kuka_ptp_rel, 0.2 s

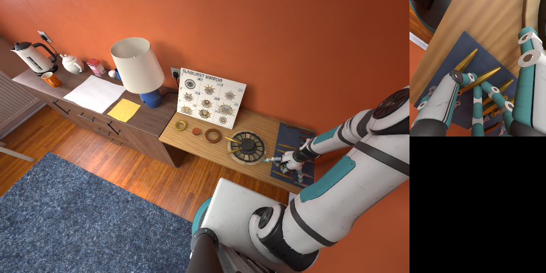R joints 15 32 130 1 18 -3, 431 -98 21, 0 0 -100, 98 -22 0, 14, tips 0 -16 146, 103 -33 137, 9 12 147, -9 12 147, -105 -34 136. Torso joints 710. Base. Camera 3 213 830, 46 20 -87, 40 -91 0

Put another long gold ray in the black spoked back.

PTP_REL {A1 0.02, A2 -1.38, A3 0.34, A4 -0.02, A5 1.03, A6 0.00}
GRIP(0.0)
